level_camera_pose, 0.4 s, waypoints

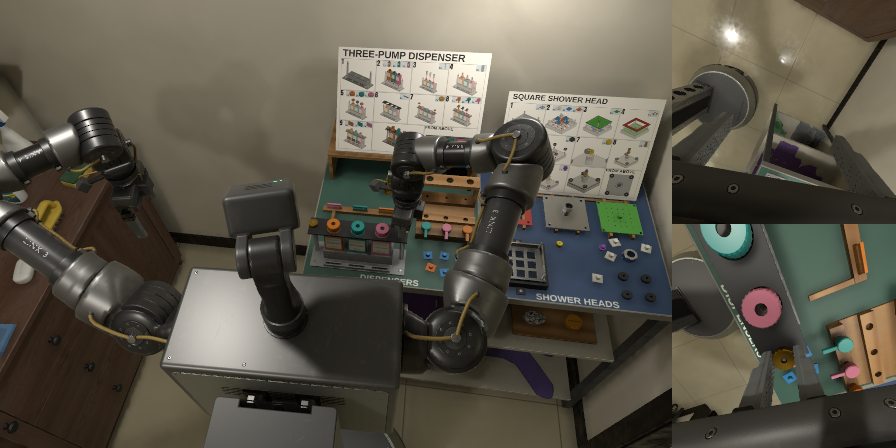R 120 1058 745, 0 100 0, 30 0 95, 22. L -497 891 698, 0 100 0, -5 0 100, 110. Base. Camera 2057, -4 81 59, 100 6 0
R530765436500600500530500595022 L376723425500600500495500600110 B500500500

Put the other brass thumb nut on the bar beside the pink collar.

R530765436500600500596500529018
